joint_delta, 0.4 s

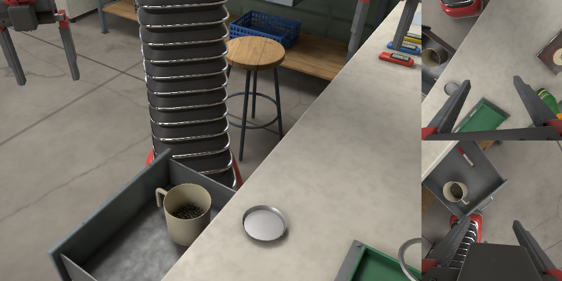R joints 60 37 -27 4 20 -39 2, 644 -321 498, 0 0 -100, 0 -100 0, 80. L joints 57 37 -27 4 20 -39 4, 650 293 504, 0 -1 -100, 2 100 -1, 80. Torso joints 756. Camera 1273 -143 840, -75 13 -64, 18 98 0

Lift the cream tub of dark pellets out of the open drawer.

L459471491481473542389500
